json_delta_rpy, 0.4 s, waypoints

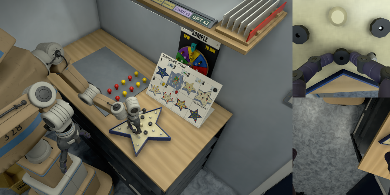R 347 -21 403, 0 0 -100, 0 100 0, 126, tips 0 -74 146, 0 74 147. L 392 336 46, 0 0 -100, 93 -37 0, 21, tips 0 19 146, 0 -19 146. Base. Camera 718 -253 1158, -25 58 -77, 91 41 1

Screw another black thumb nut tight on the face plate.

{"right": {"position": {"x": -0.2, "y": 0.3, "z": 0.0}}, "left": {"position": {"x": -0.2, "y": 0.1, "z": -2.8}, "rotation": {"roll": 0.0, "pitch": -0.1, "yaw": -28.8}, "grip": 0.04, "thumb": {"thumb_x": 0.0, "thumb_y": -7.0, "thumb_z": -2.1}, "index": {"index_x": 0.0, "index_y": 8.9, "index_z": -2.8}}, "base": {"forward": -0.1, "left": 0.2, "turn_left": 0.0}}
